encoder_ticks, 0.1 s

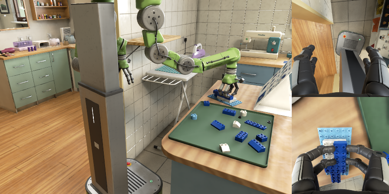R joints 27 10 42 49 136 125 -62, 514 -423 39, 2 -1 -100, -99 16 -2, 23, tips 19 -18 128, 18 21 129, -18 21 129, -18 -18 128. L joints 1 -56 29 140 119 149 -141, 189 203 78, 1 0 -100, 18 -98 0, 126, tips 18 74 147, 18 -74 147, -18 -74 147, -18 74 147. Torso joints 757. Base. Camera -705 -986 549, 63 68 -38, 73 -69 -1
2361,2160,2529,2608,3597,3468,1344,23,19,-18,128,18,21,129,-18,21,129,-18,-18,128,2056,1410,2382,3637,3403,3738,441,126,18,74,147,18,-74,147,-18,-74,147,-18,74,147,757,0,0,2048

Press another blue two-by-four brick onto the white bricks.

2361,2145,2556,2608,3575,3506,1321,24,19,-19,129,18,22,131,-18,21,130,-18,-18,129,2059,1404,2387,3640,3402,3740,435,126,18,74,147,18,-74,147,-18,-74,147,-18,74,147,756,0,0,2048
